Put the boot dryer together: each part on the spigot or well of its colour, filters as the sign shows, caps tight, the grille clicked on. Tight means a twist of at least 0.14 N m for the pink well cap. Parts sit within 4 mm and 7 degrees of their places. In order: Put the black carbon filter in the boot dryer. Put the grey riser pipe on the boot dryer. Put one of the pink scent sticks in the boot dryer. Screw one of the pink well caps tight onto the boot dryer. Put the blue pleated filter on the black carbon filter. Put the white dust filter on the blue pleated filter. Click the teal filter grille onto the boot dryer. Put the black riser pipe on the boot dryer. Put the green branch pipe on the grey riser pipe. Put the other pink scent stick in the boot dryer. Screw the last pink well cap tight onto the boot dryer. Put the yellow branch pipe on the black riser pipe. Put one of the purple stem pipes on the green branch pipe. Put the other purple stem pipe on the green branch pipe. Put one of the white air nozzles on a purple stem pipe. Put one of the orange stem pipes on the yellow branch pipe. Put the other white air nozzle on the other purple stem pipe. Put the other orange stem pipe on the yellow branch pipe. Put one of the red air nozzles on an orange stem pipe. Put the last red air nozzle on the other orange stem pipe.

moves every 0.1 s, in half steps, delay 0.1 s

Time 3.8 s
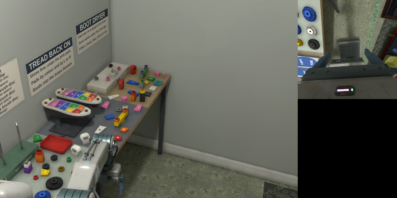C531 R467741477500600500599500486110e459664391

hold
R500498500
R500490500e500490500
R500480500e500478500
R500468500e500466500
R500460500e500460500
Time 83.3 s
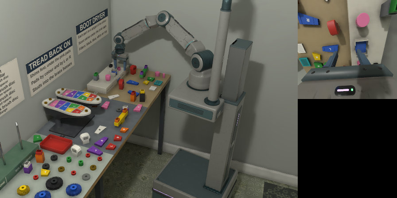C531 R459764788500600500407500536061e530664766

R611502459
R609504459
R609506459
R609506461500502500500
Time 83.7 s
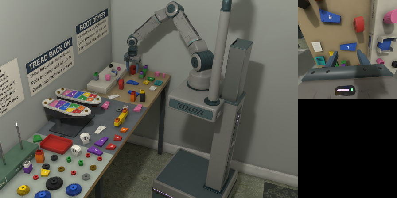C531 R481764779500600500407500536061e544649766

R609510461
R609516461
R603528462
R594540466
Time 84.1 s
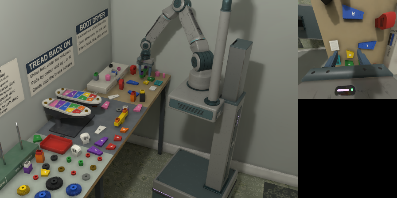C531 R504767771499600501407499537061e554638762

R567552474500502498500
R538560485
R515554493
R506542497e476528514
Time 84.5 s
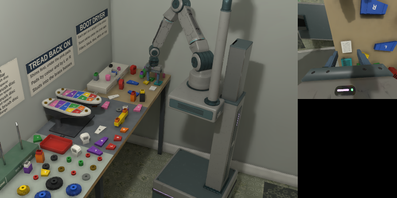C531 R516778767500600500408500538061e552638761

R502524500e488518510
R500512502e493510505
R498504500e496504501
Re498502500
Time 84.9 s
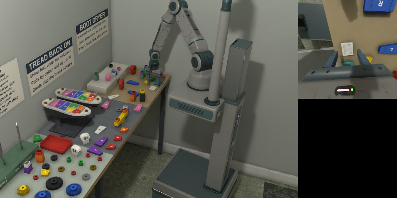C531 R516782767500600500408500538061e549642762

hold
hold
R500518500500498500491
R500536502
R500544502500498500500
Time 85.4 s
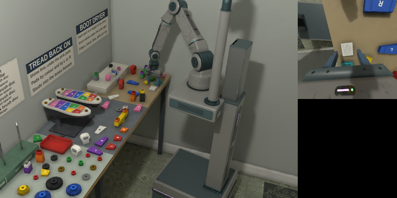C531 R516783767500600500407500538061e548643763

R500538500
R500522498
hold
R500500502500500500500
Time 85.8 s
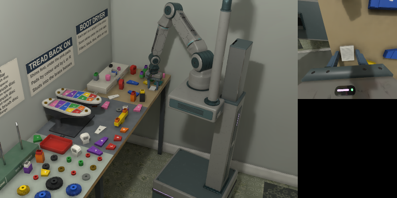C531 R516791767500600500407500537052e541648763

R500500502500500500484
hold
R500500500
hold
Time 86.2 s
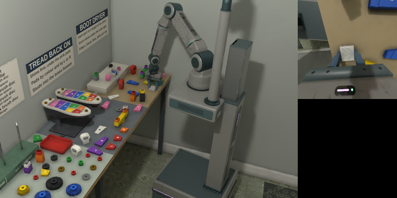C531 R516791767500600500407500537041e542648764

hold
hold
R500478500
R496458501
R483448507
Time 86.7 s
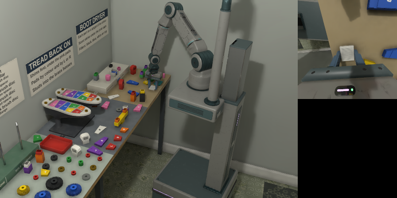C531 R516788767500600501407500537041e543647763

R462454515
R431462526
R410466532
R399468536
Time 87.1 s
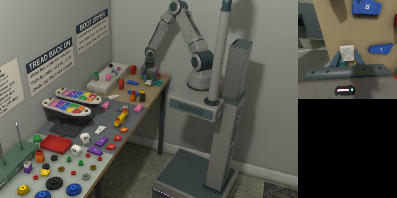C531 R506779771500600500407500537041e549644764

R397468538
R399470538
R399468536500498502500
R399468536
